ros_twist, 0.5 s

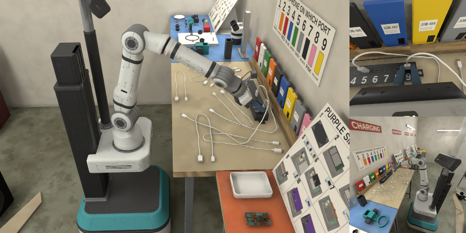R 652 -133 52, 75 -1 -66, -1 -100 1, 15. Base. Camera 280 -1175 772, 1 81 -59, 100 -2 -1

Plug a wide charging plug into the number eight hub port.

twist: {linear: {x: -0.001, y: 0.001, z: 0.000}, angular: {x: 0.00, y: 0.03, z: 0.00}}
gripper: {position: 0.030}
cmd_vel: {linear: {x: 0.000, y: 0.000}, angular: {z: 0.000}}
